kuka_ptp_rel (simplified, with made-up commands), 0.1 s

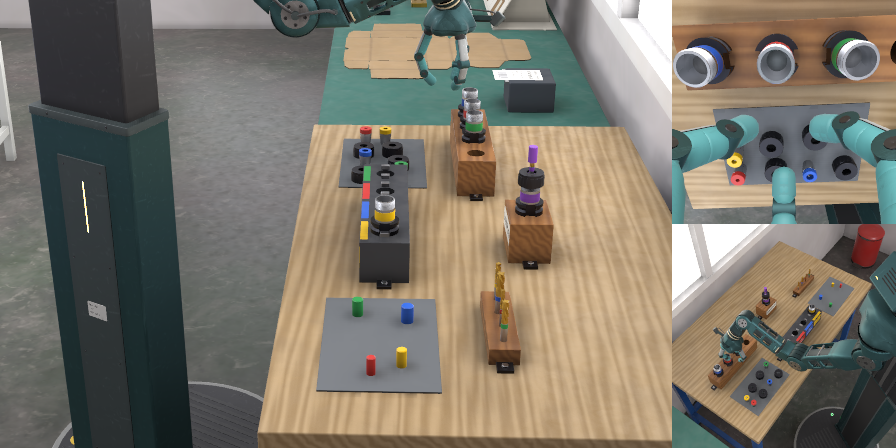R joints 56 38 76 31 -88 133, 423 -409 176, -1 0 -100, -100 5 1, 43, tips 0 -30 152, 26 15 153, -26 15 153. Torso joints 796. Base. Camera -1470 -1361 849, 76 49 -42, 54 -84 -1

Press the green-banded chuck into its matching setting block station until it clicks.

PTP_REL {A1 1.30, A2 1.09, A3 -3.17, A4 -0.98, A5 2.94, A6 0.95}
GRIP(43.3)
